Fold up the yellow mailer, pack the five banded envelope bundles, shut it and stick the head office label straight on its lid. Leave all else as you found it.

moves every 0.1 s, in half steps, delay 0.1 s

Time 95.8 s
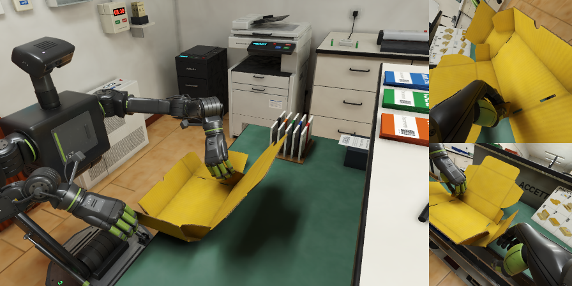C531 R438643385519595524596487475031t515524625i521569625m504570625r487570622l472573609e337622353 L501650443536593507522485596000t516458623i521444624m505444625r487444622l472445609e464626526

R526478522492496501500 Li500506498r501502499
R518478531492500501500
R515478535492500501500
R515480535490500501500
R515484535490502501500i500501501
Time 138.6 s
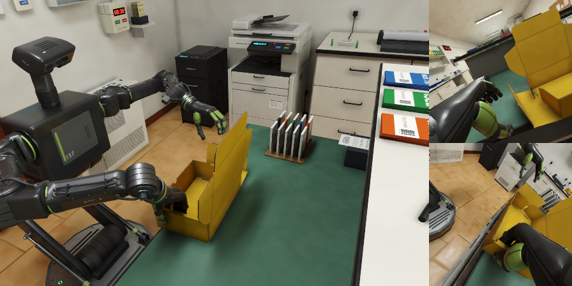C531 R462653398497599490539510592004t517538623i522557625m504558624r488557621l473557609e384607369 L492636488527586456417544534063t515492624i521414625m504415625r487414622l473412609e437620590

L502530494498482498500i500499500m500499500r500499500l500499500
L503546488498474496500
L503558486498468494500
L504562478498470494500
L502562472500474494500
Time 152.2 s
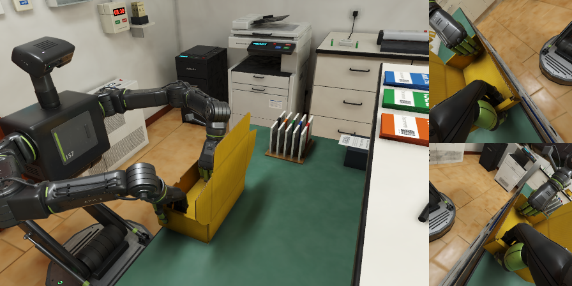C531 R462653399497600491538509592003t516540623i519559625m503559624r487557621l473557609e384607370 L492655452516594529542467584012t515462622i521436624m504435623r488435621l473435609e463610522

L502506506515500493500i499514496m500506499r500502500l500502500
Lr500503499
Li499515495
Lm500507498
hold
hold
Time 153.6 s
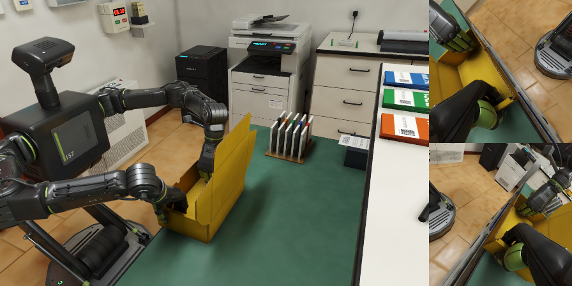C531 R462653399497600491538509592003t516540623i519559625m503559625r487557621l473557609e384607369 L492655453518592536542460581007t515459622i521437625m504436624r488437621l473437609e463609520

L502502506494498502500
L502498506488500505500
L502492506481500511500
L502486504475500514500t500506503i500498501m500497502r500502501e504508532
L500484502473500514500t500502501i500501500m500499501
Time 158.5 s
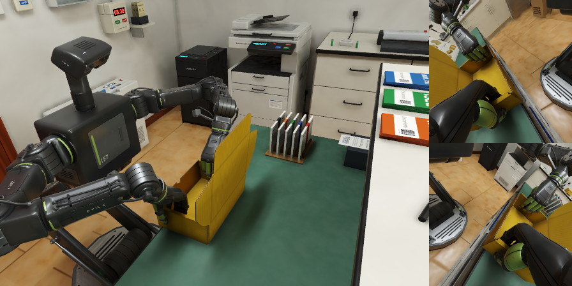C531 R463653399497600491539510592003t516540623i521558625m504558624r488557621l473557609e390607349 L493653453505599509545490589004t516458622i521439624m504438624r488438621l473438609e495614542

R476510502 L478504502 B512503499
R478510502 L480504502 B510503500
R480510502 L482504503 B509502500
R482510503 L484504503t502476489m501506498r500503499 B509502500
R484510501 L486504501 B508502500
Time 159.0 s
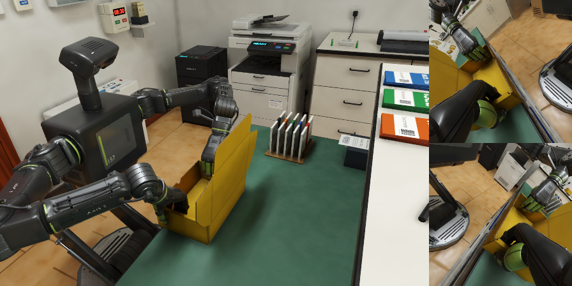C531 R463653398497600491539510592004t516539623i521558625m504558624r488557621l473557609e391607346 L493653452505599509545490589004t516458622i521439624m504438624r488438621l473438609e501614542

R486510501 L490504501 B506501500
R490510499 L492504501 B505501500
R492510499 L494504500 B504501500
R494510498
L500504498
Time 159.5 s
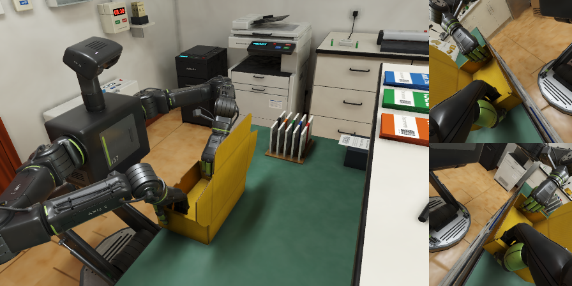C531 R463653398497600491539510592004t516539623i521558625m504558624r488556621l473557609e392607345 L493653452505599509545490589004t516458622i521440624m505438624r488438621l473438609e504614542

R498510498
hold
hold
R510500499500500500500 L510500499
R524500498 L522500500
R536502499500498500500 L534500501
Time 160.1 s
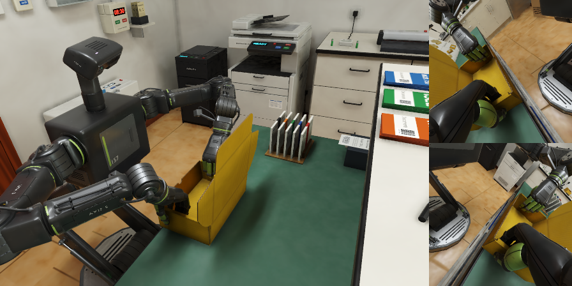C531 R464653398497600491539510591004t516539623i521558625m504558624r488557621l473557609e393607345 L495653452505599509545490589004t516458622i521439625m505438624r488438621l473438609e504614542

R544500501 L542500501500498500500
R548500502 L546500502
R548500500 L548500502
R548500500500498500500 L548500502
R546500500e543494515 L544500501500498498500
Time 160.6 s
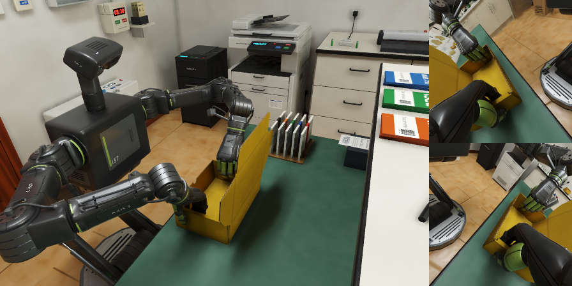C531 R477653398497600491539509592004t516539623i521558625m504558624r488557621l473557609e404607348 L507653452504600509545490589004t516458622i521439625m505438624r488438621l473438609e504615541

R536500501498498500500 L536500501
R526500502 L526500502
R512500501 L512500501
hold
hold
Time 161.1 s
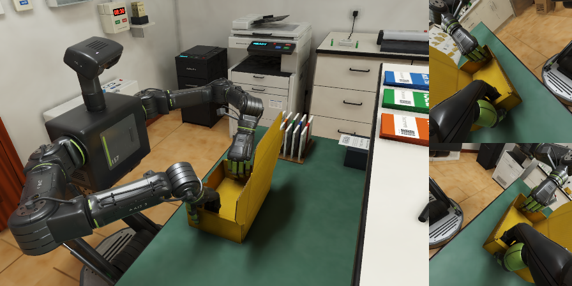C531 R485653398497600491537510592004t516539623i521558625m504558624r488557621l473557609e412607351 L514653453505599509544490589004t516458622i521439625m505438624r488438621l473438609e505615539

Rt499525488 L500500500500498500500
Rt499524489i499484494m500497499r500498499
R498498500t499518492i499488495m500498499 L500498500t502478489
Rt499506498i500496499m500499500r500499500 Lt501481490i500513495m500505497
R500496500t500499500i500501500m500501500r500501500l500501500 L498496500t501486494i500509497m500504498r500502499
R498494500t500498500i500502500m500502500r500503500l500503500 L498494500t500495498i500503499m500501499r500501500
R498494500t500500499i500501500m500501500r500501500l500501500 L498492502t500501500i499498500m500499500r500498500l500498500
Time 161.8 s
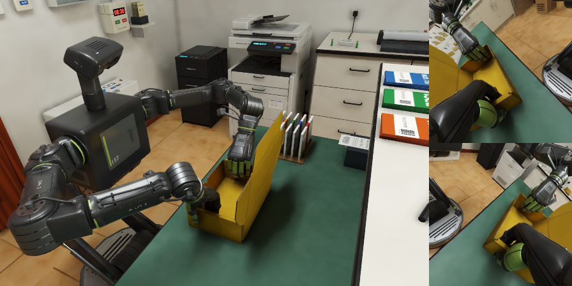C531 R485653398497600491537510592006t516538624i521559625m504559625r487557621l473557609e412606351 L514653452504599509543490590005t516458622i521439625m505438624r488438621l473438609e505615539

R498492502t500499500i500502500m500503500r500503500l500503500 L498492502t500502500i499497500m500497500r500497500l500497500
Rt500492500i500506500m500506500r500507500l500509500 L498494502t500501500i500499500m500499500r500499500l500498500
R498494502t499490501i500508500r500508500l500508500 L498494500t500502500i500498500m500498500r500498500l500497500
R498490500i500504500l500507500 L498490500t500503500i500497500m500497500r500498500l500497500
R502472496504504498500t499496501m500501501 L498470500496502502500i500498500m500498500l500497500
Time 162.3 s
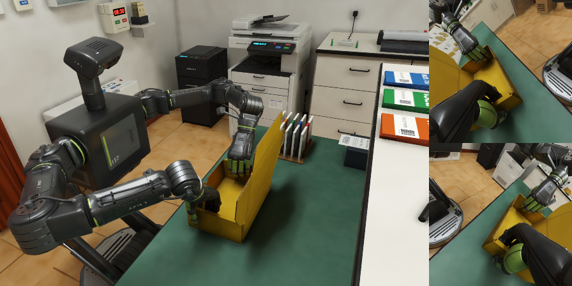C531 R485652398497599490537510592019t516531624i521566625m504565624r487564621l473565609e411606351 L514652453505599509543490590010t515461623i521436625m505435624r488435622l473435609e505615539

R506452494510508497500t499500500i500498500 L498450500492502505500t500506501i500501500m500502501r500499500l500498500e498484504
R509442491512510495500 L500440500490500505500t500507501m500502501e498478502
R511442487510510495500i500501500r500498500l499499500 L506442500490500505500t500507502r500501500l499500500
R520462473506506496500t500506499i500499499m500499499 L526462500492500505500
R527488462t501500500i499500500m500499500r500499500e515496507 L544488501
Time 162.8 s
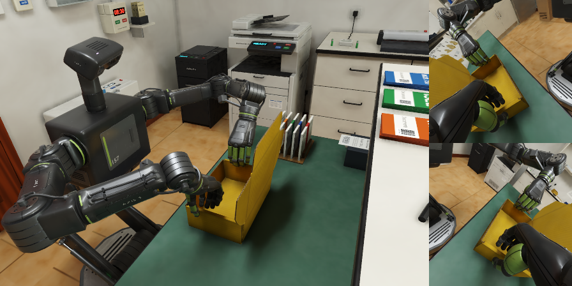C531 R487640396500600499544501590023t515528624i521566625m504566625r487567621l473568609e410604351 L515640452501600502544498590018t515469624i521436625m504435625r488434621l473432609e505611540

R520510473t501505499i499497500m500498500 L534510501
R507520490500500500500t501510497i500494499m500497499 L512520501
R498522500t501516495i500491498m500495498 L498520502
R496520500t499496501i500501500m500502501 L496520504i500499501
R494524498t499490503i500502501 L498524504i501499501
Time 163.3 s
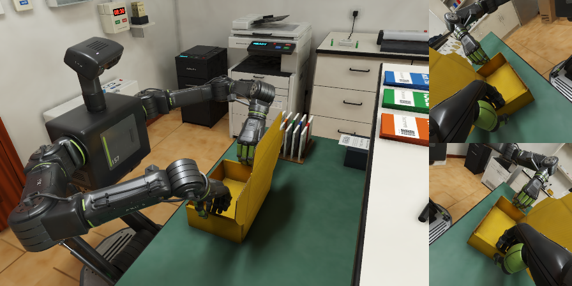C531 R492641391501600501545499590008t516539621i521563624m504562624r487565621l472567609e412605351 L521640452500600499544501590020t515471625i520436624m504436625r488434621l472432609e505612538

R494526496i501504502m500505503 L500526502i501498502m499499501
R496526496m500505503 L500526504
Ri501504502m500506503 Li501496502
Rm500506503 L502526504m500498501
Rm500506503 L502526504506502498500i501495502
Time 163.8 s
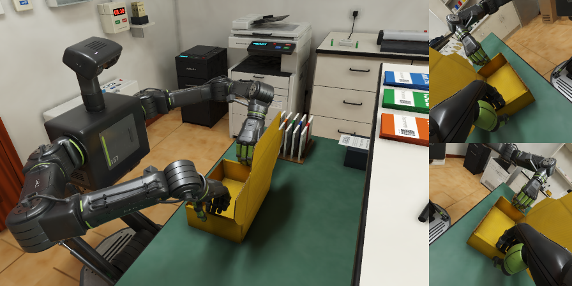C531 R491641391502600501545498589018t515529624i521563625m504562624r487565621l472567609e412605351 L521641452500600498544502590019t515471625i521438625m504436625r488434621l472432609e505613538

Ri501504501m500507503 Li501494502m500498501
Ri501505502m500507504
L502524502i501494502m500498501
R498514498m499507504e502492500 L502514502i501493502m500497501e500492502
R498498498m499507504e502476500 L502498502e500476502
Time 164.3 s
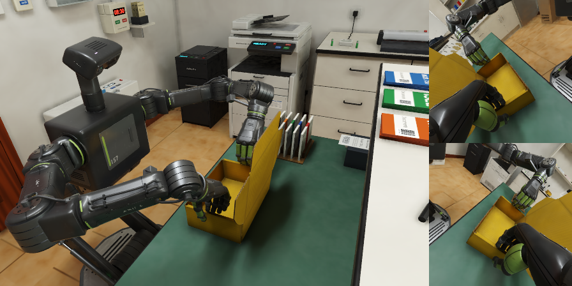C531 R491641391502600501545498589019t515529624i521564626m505564624r487565621l472567609e412606351 L521641452500600498544502590019t515471625i521438625m504436625r488434621l472432609e505613538

R500478498e502464500 L502476502i501493502e500464500
R500456500i500499499e504458502 L498454500i500498500m500501500e500456498
R496456502i499497498m500497498e502460502 L496454502i499503499e500460500
R494464504i499497499m500495497e500466500 L494464504i499504498m500502499e500468500
R498466502e502468500 L498466502e500468500
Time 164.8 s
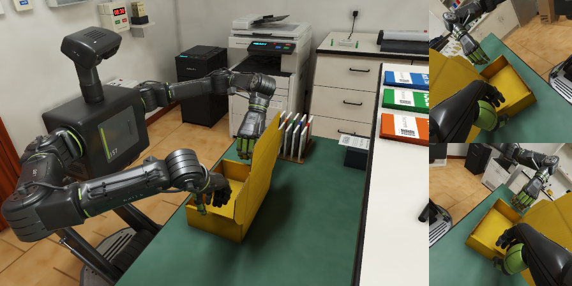C531 R491634390500600500544500590023t515529624i522566626m504570628r487565621l472567609e412596351 L521633452500600500545500590023t515471625i522432626m504434626r488434621l472432609e505604538

R500466500e502466500 L500466500e500466498
R498476500e502470500 L498476500e502468502
Le500484502
hold
hold
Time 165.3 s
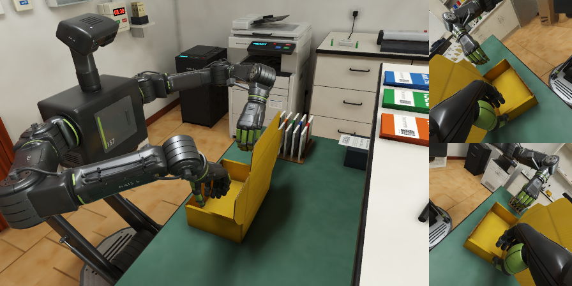C531 R491627390500600500545500590021t515529624i521565626m504565625r487565621l472567609e411588351 L521627452500600500545500589021t515471625i521435625m504435625r488434621l472432609e505596539

hold
hold
R500498506t500499500i500501500m500501500r500501500l500501500 L499496508498496504500t500501499m500499500r500499500
R501500508t500496500i500504500m500503500r500504500l500504500 L501496516493494508500t500502499i500498500m500497500r500498500l500498500
R503500512 L502496524491490509500t500502500
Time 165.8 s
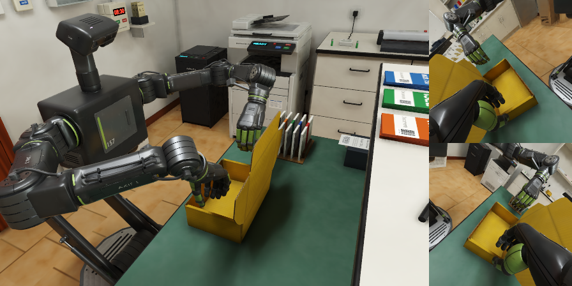C531 R491628391500600500545500590021t515529624i521565626m504565625r487566621l472567609e412589351 L521627453499600500543501590021t515471625i521435625m504435625r488434621l472432609e505597539

R505500516t500494500i500505500m500505500r500505500l500505500 L504496530489486511500t500504500i500497500m500497500r500497500l500497500
R505500516500498500500i500504500l500504500 L504494532489486515500
R505502516t500495500i500505500m500505500r500504500l500505500 L504494532489486515500t500503500i500497500m500497500r500497500l500497500
R505502516t500496500m500504500r500504500 L504496532487486513500t500502500
R505502516t500495500i500505500m500505500r500505500l500505500 L504496532487486513500t500503500i500497500m500497500r500497500l500496500
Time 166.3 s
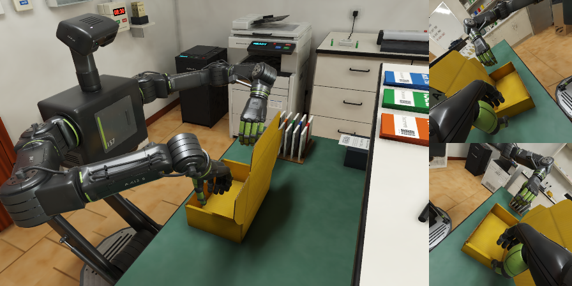C531 R493628394500600500544500590034t515522624i521572626m504572625r487572621l472574609e414589352 L522626460488599489532514594029t515475624i521431625m504431625r488431621l472429609e502600550

R505500516r500504500 L504494532489486515500
R505500514t500495500i500505500m500504500r500504500l500505500 L504496532489486515500t500504500i500497500m500497500r500497500l500497500
R505502514t500496500i500504500m500504500r500504500l500504500 L504496532489486515500l500498500
R503502516500498500500t500495500i500504500m500505500r500505500l500504500 L504496530489484513500t500504500i500496500m500496500r500496500l500497500
R503502516t501496500i500504500m500504500r500505500 L506496529489484513500
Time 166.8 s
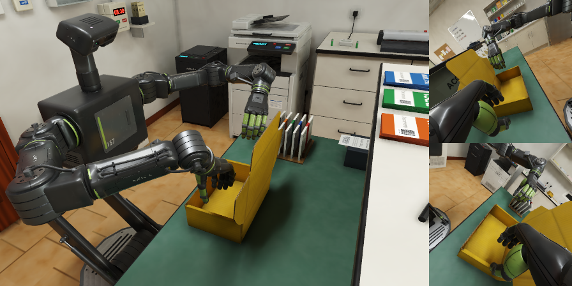C531 R495629399500600500544500590048t514515624i521578626m504578625r487579621l472581609e417589353 L523625469477594475516529594037t515480624i521427625m504427625r487427622l473424609e496604561

R503502514t501495500i500505500m500504500r500505500l500504500 L510494527487486513500t500503500i500496500m500496500r500496500l500496500
R505502514t500495500i500505500m500504500r500504500l501502501 L514494523487486511500m500498500r500498500
R505502514t500495500i500505500m500505500r500504500l500505500 L521492518487486511500t500503500i500497500m500497500r500497500l500497500
R505500514t500496500i500504500m500505500r500504500l500505500 L532488504489486507500
R503500514t500495500i500505500m500505500r500505500l500503500e510494507 L543488491490486501500t500503500i500498500m500497500r500497500l500498500e507498488
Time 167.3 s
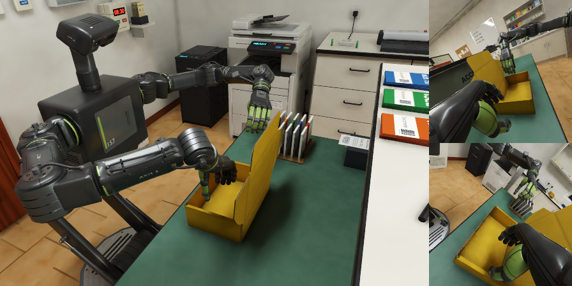C531 R496630403500600500543500590061t515509624i521585626m504585625r487586621l473587609e420589355 L527624475471587460498541591046t515483624i521422625m504422625r487422622l473420609e491607568

R503502514500498500500t500495500m501504500r500504500l500502499e510494507 L550486480492490497500e518496473
R503502514t500494500i500505500m501505500r500505500l500504498 L552484472494492496500t500502500i500498500m500498500r500498500l500498500e525496462
R505502514m500504500r500504500l500505498 L550484470494492494500
R505502514t500495500i500505500m500506500r500506500l500507498 L550484470495492492500t500502500i500498500m500498500r500498500l500498500
R503504516t500496500l499506498 L550486470495494492500m500499500
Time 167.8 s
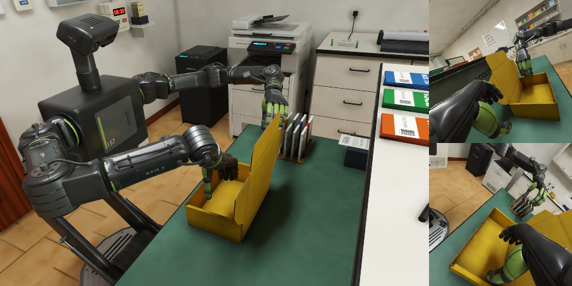C531 R498631408499600500542501591076t515501624i521592626m504592625r487593622l473591609e422589357 L541620469477584451490548587052t514487624i521420625m504419625r487419622l473417609e496607561

R503508516500498498500t500495500i500505500m500505500r500505500l499507497 L553486468494494494500t501502500i500498500m500498500r500498500l500498500
R503514514 L551484468494492494500
R503520512t500497500i500504500m500503500r500503500 L547486467496492494500t500502500i500498500l500499500
R501540510t500498500m500502500 L535490461496494494500r500499500
R501560508e506524500 L522492454496494494500
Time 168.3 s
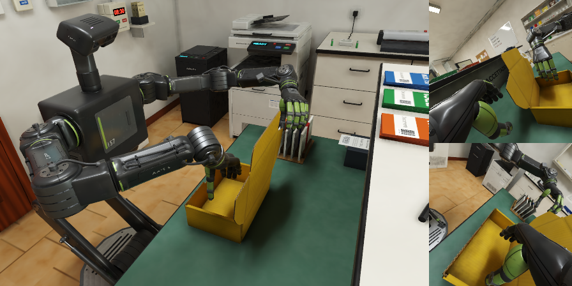C531 R500635412500600500541500591089t515495624i521599626m504599625r487599622l472599605e425590358 L557617461485583446488553584056t515489624i521417625m504417625r487417621l473414609e503606547

R498574502l500501500e508530501 L502494452
R496574500e502534498 L485498455
R496562500 L477502456
R498548500 L475502456e503498488
R498536500 L475504456
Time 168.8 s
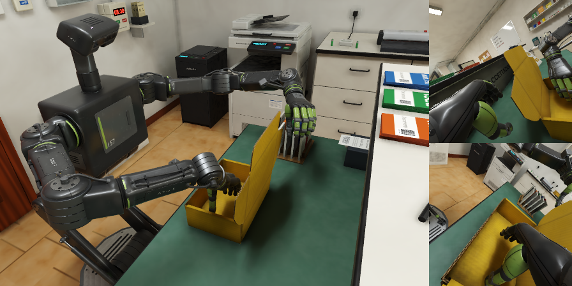C531 R500654413500600500541500591091t515493624i521600626m504600626r487600622l473599605e426599358 L558617448488582444487554583058t515490624i521417625m504417625r487416621l473414609e505606540

R498528500 L477502458
R498520500 L481502466
R496518500 L484500477
L491500487
Rm499502501
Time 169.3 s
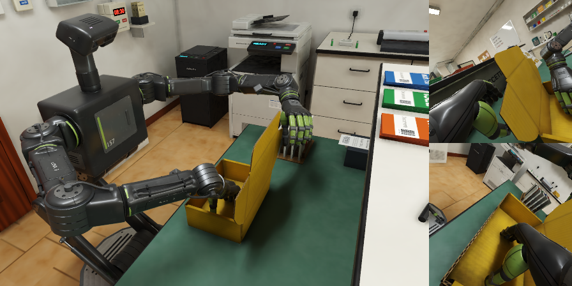C531 R500660413502600501541499591091t515493624i521601626m505599624r487600622l473599605e426602358 L552618438488582444487554583058t515490624i521417625m504417625r487416621l473414609e505606537

Ri500499499 Lt501500500
hold
hold
hold
Rt501501500m499503501 L500498502
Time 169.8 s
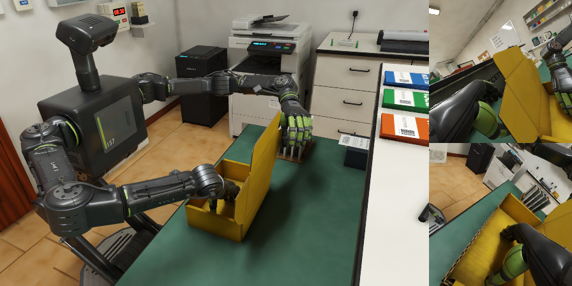C531 R500660413502600501541498591091t515493624i521599625m504599624r487600622l473599605e426603358 L552618438488582444487554583058t515490624i521417625m504417625r487416621l473414609e505606537

Rm499503502
hold
hold
Rm498504502 L496498502502498502500t500502500i500498500m500498500r500498500l500498500
L490498505504496506500t500504500i500496500m500495500r500496500l500496500
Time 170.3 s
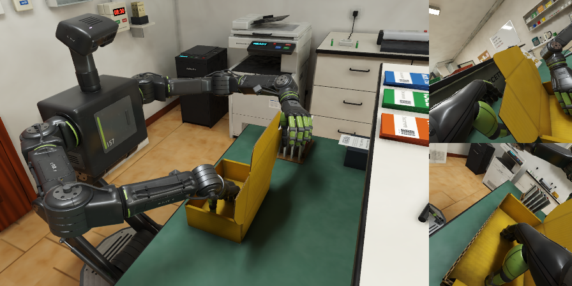C531 R500660413502600501541498591091t515493624i521599625m505599625r487600622l473599605e426603358 L552618438488582445486554583058t515490624i521417625m504417625r487416621l473414609e505607537

Rt501501501 L483496509505492510500t500505500r500496500
R498516500 L479496510507490515500t500506500i500495500m500495500r500495500l500498499
L479498508507490515500t500506500l500497499
Rm498505500 L481498507505490516500t501508500i500495500m500496500r500496500l500495498
L475498506501486518500t502507500m500496500r500497500l500497499
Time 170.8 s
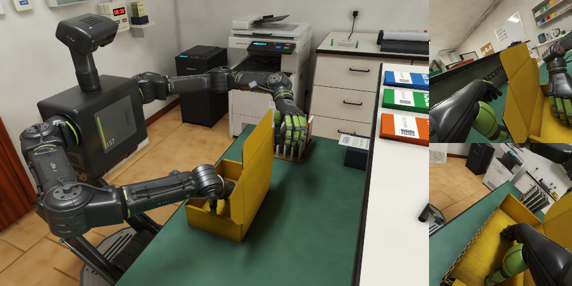C531 R500659413502600502541498591090t515494625i521599625m505599626r487600622l473599605e426603358 L547618440483584448474547584071t513497624i521410625m504410625r487410622l472408608e504604542

Re508500505 L470498504496482520500t503504500i500499500m500498500r500499500e489488537
L466500499492478521500
Rt500500499m497506501 L466498495486476519500t504496500i500503500m500503500r500503500l500502501
L470498494485476515500t504495500
L475500492485478511500t504494500i500505500m500505500r500505500l500505502
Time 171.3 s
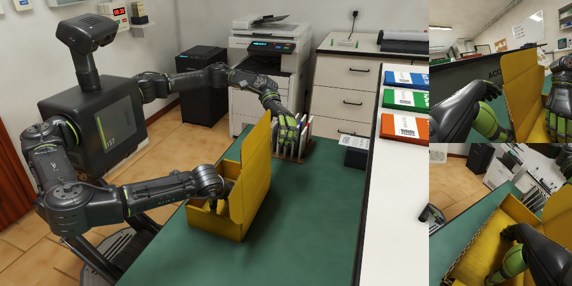C531 R501660413502600501541498591090t515494624i521599625m504599625r487600622l473599605e426603358 L540618440479576438451546573076t512500624i521410625m504409625r487409622l473407608e501603551

L481500490483480507500t503493501m500504500
Rm497507500 L487500491484482505500t503491501i500505500m500502500r500505500l500505501
L493500491488482505500t503480500i499510500m500505500
Rt500500501 L493500491490486503500t504469496i499516499m500508499
L487496487488492503500t504470495i500515499m500509499r500504500l500504499
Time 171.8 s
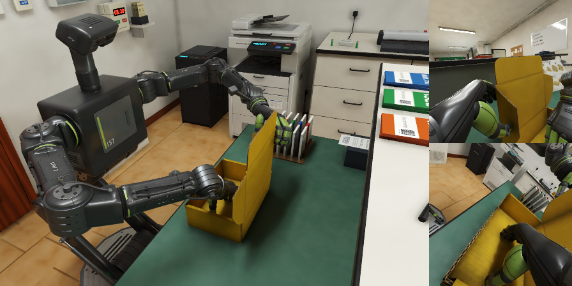C531 R500660413502600502541498591091t515493624i521599625m504600625r487600622l472599605e426603358 L536617438487566426436552557055t513487624i521419625m504415625r487415622l473414610e498599557

L491498489490490503500t503485497i500507499m500504499l499501500e495416484
Rt501501500 L498498494492486501500t502498500i500501500m501500500l500502500e494406475
L504496498494486500500t501509502i500498501m500500501r500502500l500502500
Rm499505501 L500498498498496498500t500519503i501490501m500495501r500497500l500498500
Rt500501500 L500500500504506498500t500520502i501490501
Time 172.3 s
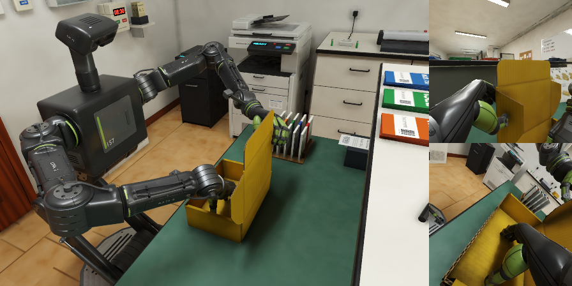C531 R500660413502600501541498591092t515493624i521599625m503602625r487600622l472599605e426603358 L535617436493559420430555546036t515474623i520425625m504421625r487419622l473418609e497582554

L502500498508512497500t501517501i501491500
Rm500503501 L502500496510512497500t501511499i500494499
L510500505510510497500t502509499i500494499m500497500r500497500l500498500
L515498511515516493500t502506499
Rm500502501 L515498511519524491500t502507500m500495500r500495500l501498500
